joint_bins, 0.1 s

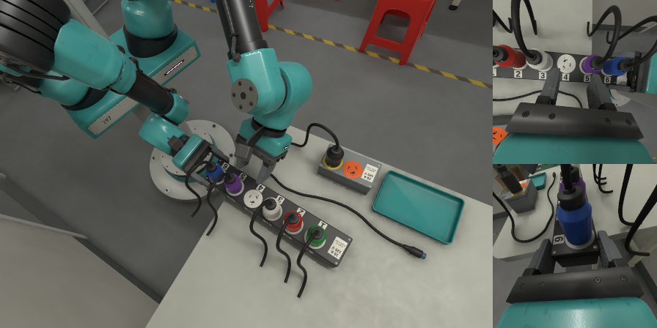R joints -22 61 129 16 -82 162, 583 -36 46, 95 19 -25, 19 -98 0, 70. L joints -14 49 84 24 41 93, 688 16 140, 7 -60 -80, -99 -12 0, 47. Camera 904 -97 671, -40 19 -90, 68 72 -15

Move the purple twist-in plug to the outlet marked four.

128 128 128 128 128 128 152 127 125 135 130 124 126 127
